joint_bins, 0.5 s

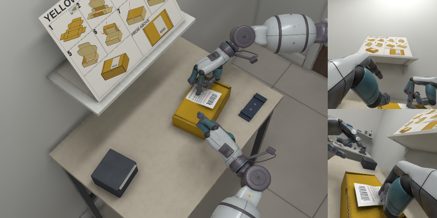R joints 113 43 -80 88 127 -40 -40, 834 -28 82, 0 48 -88, 40 80 44, 0, tips 30 54 100, 25 62 154, 8 54 93. L joints 89 56 -73 138 -31 -71 122, 704 93 163, 82 -44 -37, -55 -39 -74, 30, tips 21 -23 153, 21 -93 155, 9 -55 93. Torso joints 283. Base. Camera 323 661 1338, 38 -37 -85, -75 -66 -5

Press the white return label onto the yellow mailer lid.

128 128 128 128 128 128 128 0 128 128 128 128 128 128 128 128 128 130 157 135 133 136 146 142 65 128 128 128 128 128 128 128 128 128 127 128 128 128
